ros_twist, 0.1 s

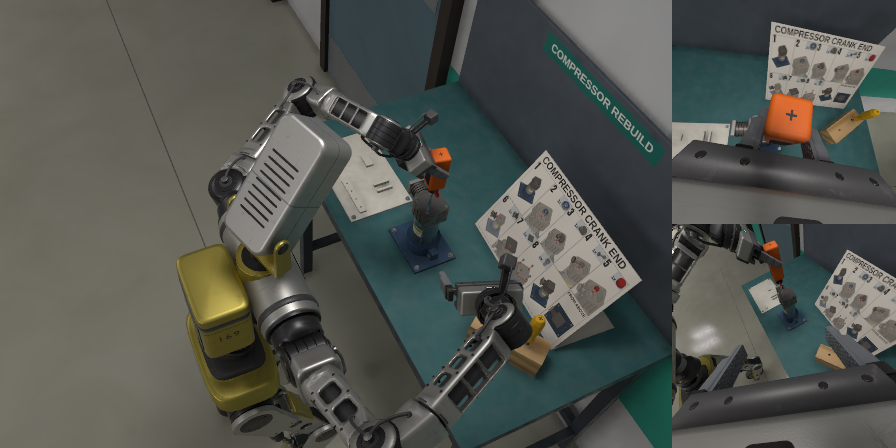R 393 -229 1253, 28 76 -59, 94 -34 0, 110. L 514 96 1176, 70 -12 -70, -17 -99 0, 42. Base. Camera -154 -715 2343, 26 52 -81, 91 -41 3

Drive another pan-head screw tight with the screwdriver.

right_twist: {linear: {x: 0.000, y: 0.000, z: 0.000}, angular: {x: 0.00, y: 0.00, z: 0.00}}
right_gripper: {position: 0.110}
left_twist: {linear: {x: 0.002, y: 0.002, z: -0.018}, angular: {x: 0.00, y: 0.00, z: 0.00}}
left_gripper: {position: 0.032}
cmd_vel: {linear: {x: 0.000, y: 0.000}, angular: {z: 0.00}}
